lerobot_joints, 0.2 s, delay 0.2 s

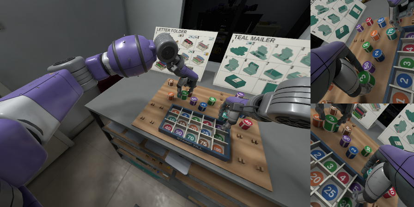R joints 132 47 -103 125 57 -67 76, 500 -85 79, 0 3 -100, 98 21 1, 29, tips 15 17 124, 15 77 125, 6 44 73, -10 40 65. L joints 109 42 -71 99 77 -65 10, 574 81 98, 1 0 -100, -70 72 -1, 17, tips 15 -25 124, 15 -68 125, 6 -45 63, -10 -42 56. Torso joints 364. Base. Camera 178 36 396, 64 32 -70, 45 -89 0
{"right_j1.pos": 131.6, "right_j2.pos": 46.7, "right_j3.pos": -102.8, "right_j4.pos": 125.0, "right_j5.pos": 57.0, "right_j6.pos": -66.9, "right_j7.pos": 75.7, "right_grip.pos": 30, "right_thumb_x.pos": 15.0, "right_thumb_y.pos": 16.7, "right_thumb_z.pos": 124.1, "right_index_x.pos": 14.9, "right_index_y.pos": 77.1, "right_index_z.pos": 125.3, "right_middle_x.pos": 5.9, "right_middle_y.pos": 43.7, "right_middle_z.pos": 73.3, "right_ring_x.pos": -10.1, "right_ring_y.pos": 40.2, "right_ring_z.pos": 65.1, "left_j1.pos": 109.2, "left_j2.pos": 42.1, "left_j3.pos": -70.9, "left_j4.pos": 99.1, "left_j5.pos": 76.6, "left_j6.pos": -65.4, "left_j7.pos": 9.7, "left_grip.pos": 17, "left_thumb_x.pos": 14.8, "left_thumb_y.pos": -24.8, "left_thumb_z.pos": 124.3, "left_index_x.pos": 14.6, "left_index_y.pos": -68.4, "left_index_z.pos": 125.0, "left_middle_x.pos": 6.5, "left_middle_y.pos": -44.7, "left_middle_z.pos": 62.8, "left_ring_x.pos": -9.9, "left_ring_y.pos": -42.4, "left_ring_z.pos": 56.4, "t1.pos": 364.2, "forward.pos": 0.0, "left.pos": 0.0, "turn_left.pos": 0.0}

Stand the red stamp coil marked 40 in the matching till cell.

{"right_j1.pos": 131.0, "right_j2.pos": 56.6, "right_j3.pos": -103.7, "right_j4.pos": 109.6, "right_j5.pos": 74.7, "right_j6.pos": -49.9, "right_j7.pos": 33.0, "right_grip.pos": 30, "right_thumb_x.pos": 15.0, "right_thumb_y.pos": 16.8, "right_thumb_z.pos": 124.1, "right_index_x.pos": 14.9, "right_index_y.pos": 76.8, "right_index_z.pos": 125.2, "right_middle_x.pos": 5.8, "right_middle_y.pos": 43.8, "right_middle_z.pos": 73.7, "right_ring_x.pos": -10.0, "right_ring_y.pos": 39.9, "right_ring_z.pos": 65.8, "left_j1.pos": 109.9, "left_j2.pos": 37.1, "left_j3.pos": -73.7, "left_j4.pos": 109.4, "left_j5.pos": 69.0, "left_j6.pos": -67.8, "left_j7.pos": 26.0, "left_grip.pos": 2, "left_thumb_x.pos": 16.2, "left_thumb_y.pos": -35.5, "left_thumb_z.pos": 121.8, "left_index_x.pos": 16.7, "left_index_y.pos": -57.4, "left_index_z.pos": 122.3, "left_middle_x.pos": 6.5, "left_middle_y.pos": -44.7, "left_middle_z.pos": 62.6, "left_ring_x.pos": -9.8, "left_ring_y.pos": -41.6, "left_ring_z.pos": 57.0, "t1.pos": 366.1, "forward.pos": 0.0, "left.pos": -0.2, "turn_left.pos": 0.0}
